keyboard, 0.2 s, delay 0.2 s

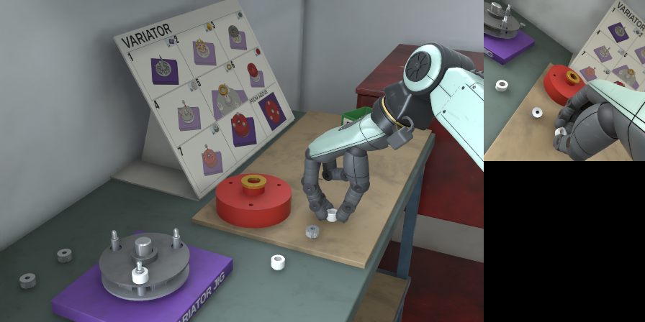R 140 448 761, 0 100 0, -84 0 54, 9, tips 20 41 148, 31 69 150, 8 70 150, -13 48 74. Camera 1278, 0 43 90, 100 0 0

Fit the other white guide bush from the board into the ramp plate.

> r8 x9 ring 0 0 -1
